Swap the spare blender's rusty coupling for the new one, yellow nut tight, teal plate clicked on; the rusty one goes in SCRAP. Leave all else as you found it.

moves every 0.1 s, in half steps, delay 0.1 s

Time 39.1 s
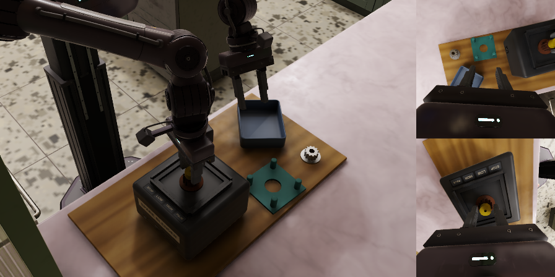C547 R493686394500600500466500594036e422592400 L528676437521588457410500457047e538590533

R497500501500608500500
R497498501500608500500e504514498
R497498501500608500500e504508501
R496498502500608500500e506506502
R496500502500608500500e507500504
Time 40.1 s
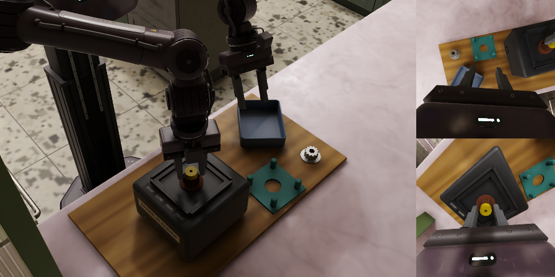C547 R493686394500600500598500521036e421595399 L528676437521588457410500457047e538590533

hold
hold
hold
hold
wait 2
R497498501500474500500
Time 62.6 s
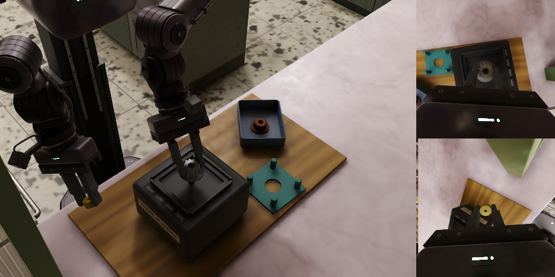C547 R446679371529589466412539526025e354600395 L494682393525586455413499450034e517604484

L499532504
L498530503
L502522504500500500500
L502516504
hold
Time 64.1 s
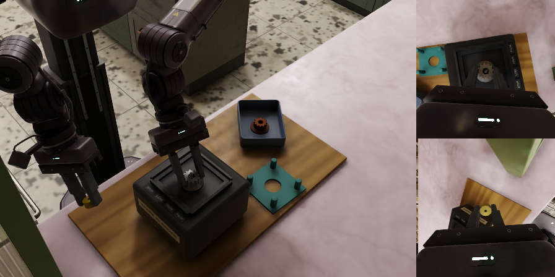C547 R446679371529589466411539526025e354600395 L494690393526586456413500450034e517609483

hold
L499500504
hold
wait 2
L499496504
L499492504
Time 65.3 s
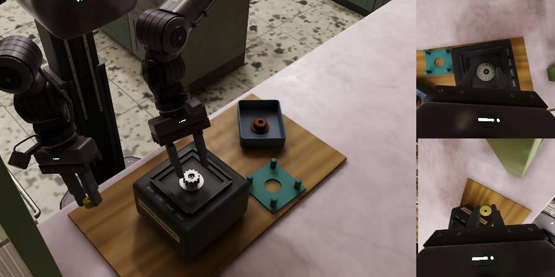C547 R446679371529589466411539526025e354600395 L495679394526586456414500449047e518603485

L531420522500494500540e507444522
L542432530500494500540e513440532
L557452537498494499540e524462540
L567480544500492500540
L574508548500492500532
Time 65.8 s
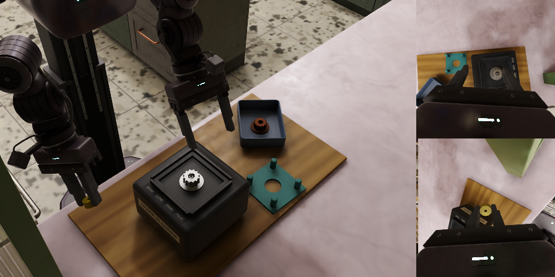C547 R446679371529589466412539526025e354600395 L506664401529585457417500445085e522592492

L574532551500494500500
L571550549500494500500
L564564544500494500500
L558574540500494500500
L551580536498494499500
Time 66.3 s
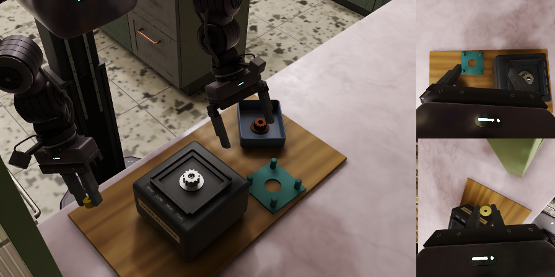C547 R446679371529589466411539526025e354600395 L527679414532586459421500439110e534600508

L544584531498496499500
L537586527500496500500
L529582521500496500500
L519570515
L512556510498498499500
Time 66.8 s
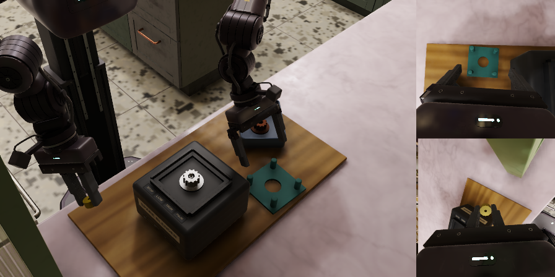C547 R446679371529589466411539526025e354600395 L536700420533586460423500436110e537610512

L505538508
L501522506500498500500
R501498506 L501510503
R506498506500498500500
R513498509501494503500
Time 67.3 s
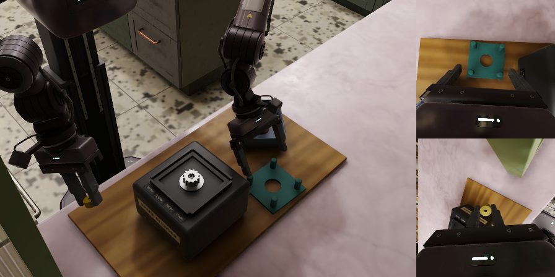C547 R447679371529589466411539526025e354600395 L537708420534585461424500435110e537615512

R523496515503490507500
R536496521505484510500
R549498527507480512500
R560496532507476514500
R565494535508472517500
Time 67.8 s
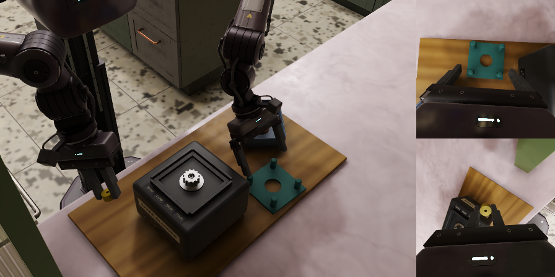C547 R458679376525594475405528512025e369594391 L537708420534585461424500435110e537615512

R569494538510470518500
R568496535511470517500e602476502
R568494535509470515500e602478509
R569494538509470515500e609468523
R566498538511470517500e618438550
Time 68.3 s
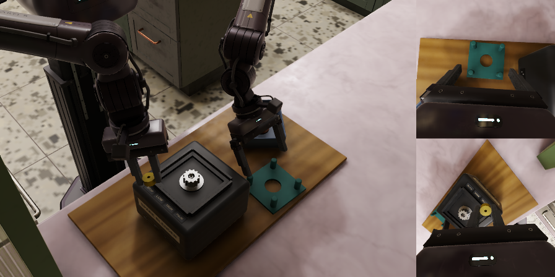C547 R477678386514599490402512486025e397586393 L537708420534585461424500435110e537615512

R562498533509472515500e619430570
R555500529506474513500e608450573
R546508525507478512500e592478560
R533514519506484509500e571498544
R521516511504490505500e551510528
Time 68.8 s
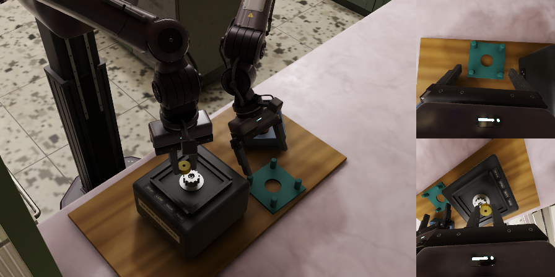C547 R491679393502600498406502466025e419574408 L537707421534585460424500435110e537615512

R510514507501494503500
R502508504
R498504503500498500500
hold
hold
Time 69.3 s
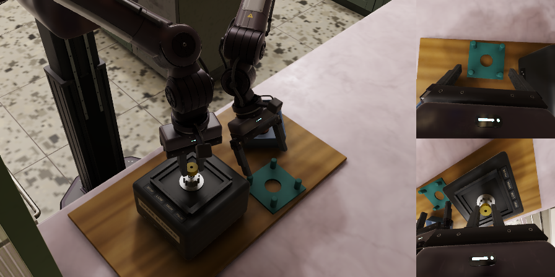C547 R494682394500600499408500462025e425575412 L537708421534585460424500435110e537615512

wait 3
R497500501 L496498499
hold
hold
R497498501
hold
hold
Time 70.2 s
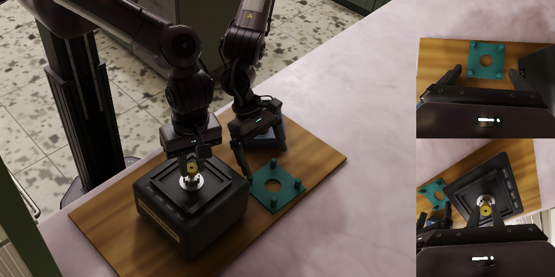C547 R494683394500600499408500462025e426575412 L537708420534585460424500435110e537615512

R497500501
R496502502
R496506502
R496506502
R497508501
R497508501
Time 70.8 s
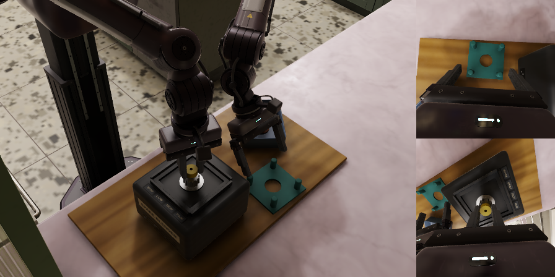C547 R493684394500600499408500462025e426576412 L537708420534585460424500435110e537615512

R497508501
R497506501
hold
R497502501500500500500
hold
hold
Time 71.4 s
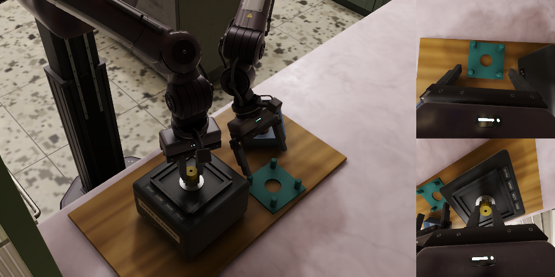C547 R493686394500600500408500462025e426577411 L537707420534585460424500435110e537615512

R497502501500526500500
R497502501500556500500
R497502501500580500500
R500502500500598500500e495544471
R500502500500604500500e492560461
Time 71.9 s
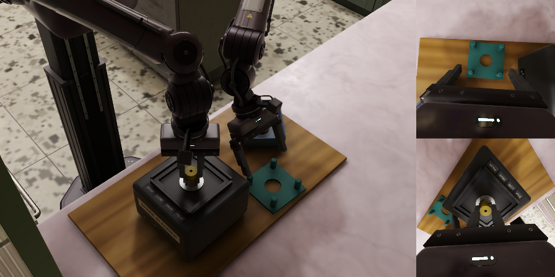C547 R493686394500600500401500517025e425582407 L537708420534585460424500435110e537615512

R500502500500606500500
R500502500498606499500
R500502500498606499500
R500502500500606500500
R500502500498606499500e502522494
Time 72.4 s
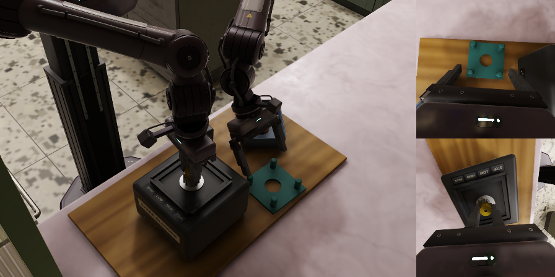C547 R493686394499600500451500587025e423590402 L537707420534585460424500435110e537615512

R501502498498606499500
R501502498498606499500e503520495
R501502498498606499500e506512499
R501502498498606499500e504508501
R501502498498606499500e505502503
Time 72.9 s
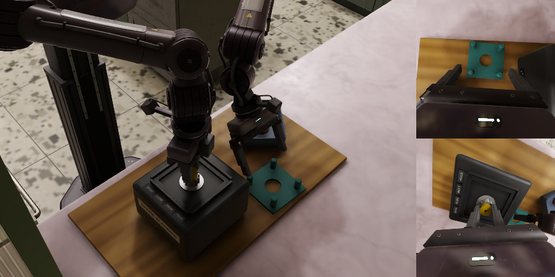C547 R493686394500600500555500584025e422595400 L537707420534585460424500435110e537615512

R499502497498606499500e506506502
R501502496498606499500e506504502
R501502496497606501500e508506503
R501502496497606501500e508502505
R499502497498606499500e507500504
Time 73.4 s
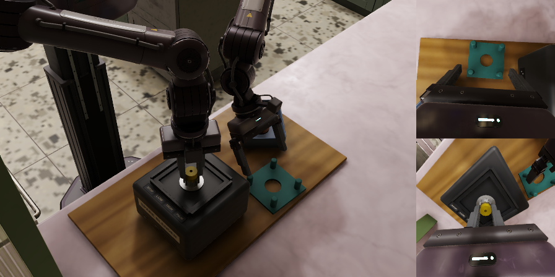C547 R493686394500600500600500500025e422595400 L537707421534585460424500435110e537615512

R498502496497606501500e507500504
R498502496497606501500e509504504
R498502496497606501500e508506503
R498502496500606500500e508504503
R498502496500606500500e508506503
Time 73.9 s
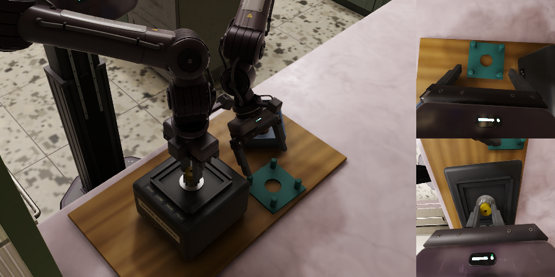C547 R493686394500600500555500416025e422595400 L537707420534585460424500435110e537615512

R497502498497604501500e509506504
R497502498498606499500e508504503
R497502498500606500500e505500503
R497502498500606500500e508506503
R497502498500602500500e508506503
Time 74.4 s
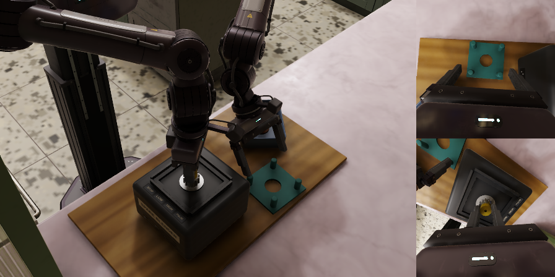C547 R493686394500600500460500408025e422595400 L537708420534585460424500435110e537615512

R497502498500584500500
R497502498500562500510
R497502501500534500500
R497502501500514500500
hold
